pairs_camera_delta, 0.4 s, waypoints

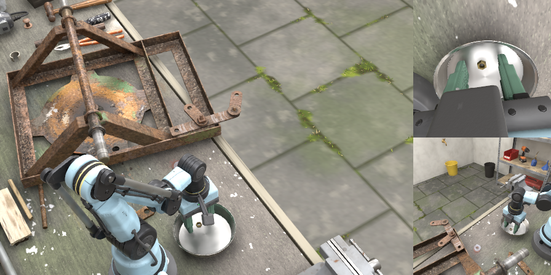R -19 202 1491, 6 64 76, 86 -42 29, 46. Camera 1299, -6 -64 -76

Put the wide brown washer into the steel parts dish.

position x=-1 y=-47 z=-44 rotation rx=+0.1 ry=+1.4 rz=+1.7
